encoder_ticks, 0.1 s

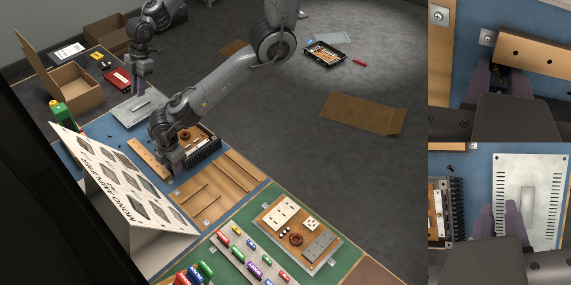R joints -35 -2 -2 108 -2 -53 -10, 276 -209 133, 34 7 -94, 20 -98 0, 17. L joints 4 -2 -30 56 -1 -61 36, 351 70 12, 0 0 -100, 8 -100 0, 26. Torso joints 768. Base. Camera 645 677 868, -40 -53 -75, -74 66 -7
1647,2024,2028,3276,2027,1445,1934,17,2095,2028,1704,2688,2038,1358,2452,26,768,0,0,2048

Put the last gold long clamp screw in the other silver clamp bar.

1647,2024,2029,3276,2027,1445,1934,17,2093,2029,1704,2690,2038,1358,2452,21,768,0,0,2048
